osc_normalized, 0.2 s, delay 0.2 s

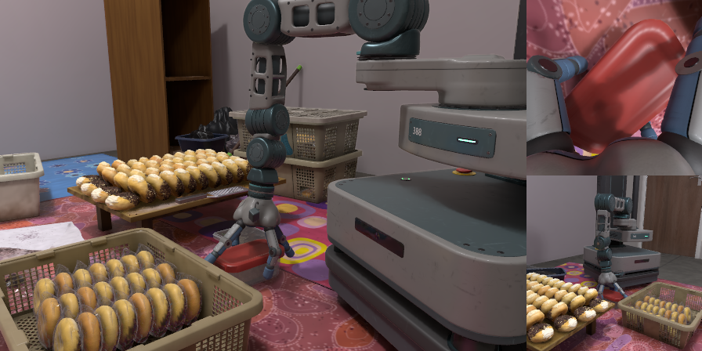R 365 -340 36, 18 6 -98, 33 -94 0, 104, tips 0 -62 158, 122 0 140, 0 61 157, -124 0 139. Camera 658 589 476, -32 -92 -23, -94 33 -1

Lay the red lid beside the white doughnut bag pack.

[-0.001, -0.001, 0.023, -0.008, 0.020, 0.016, -0.28, 0.000, 0.000, 0.000, 0.000, 0.000, 0.000, 0.000, 0.000, 0.000, 0.000, 0.000, 0.000]
